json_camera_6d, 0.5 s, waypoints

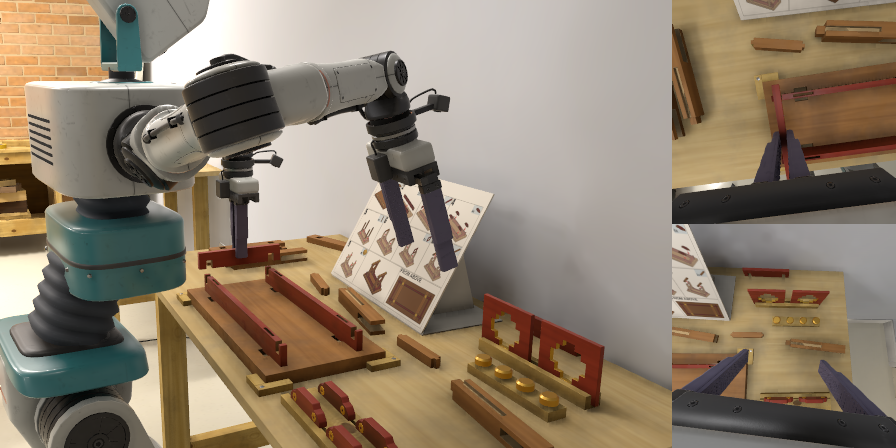R 131 36 991, 28 91 32, 33 22 -92, 128. L -209 59 1462, -1 97 23, 46 21 -86, 11. Base. Camera 494, 1 -97 -22
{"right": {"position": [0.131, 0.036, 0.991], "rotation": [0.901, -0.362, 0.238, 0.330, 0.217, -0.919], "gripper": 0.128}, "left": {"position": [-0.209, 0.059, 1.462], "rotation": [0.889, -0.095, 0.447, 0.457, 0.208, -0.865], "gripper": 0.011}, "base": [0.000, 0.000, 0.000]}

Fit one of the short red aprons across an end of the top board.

{"right": {"position": [0.131, 0.036, 0.991], "rotation": [0.901, -0.362, 0.238, 0.330, 0.217, -0.919], "gripper": 0.128}, "left": {"position": [-0.210, 0.082, 1.468], "rotation": [0.889, -0.095, 0.449, 0.458, 0.208, -0.864], "gripper": 0.000}, "base": [0.000, 0.000, 0.000]}
